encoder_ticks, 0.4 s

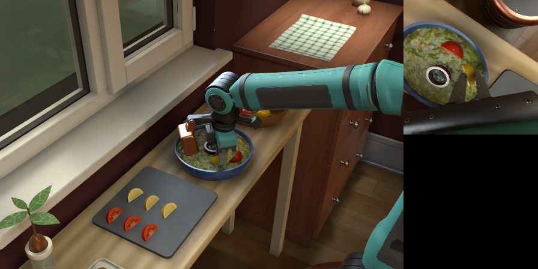R joints -8 -14 125 -5 64 -44, 510 48 68, 10 -7 -99, -81 58 -12, 19. Camera -127 819 885, 54 -59 -60, -73 -68 0
1952,1891,3472,1989,2772,1547,19

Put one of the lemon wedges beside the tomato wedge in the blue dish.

1955,1897,3488,1989,2749,1535,18
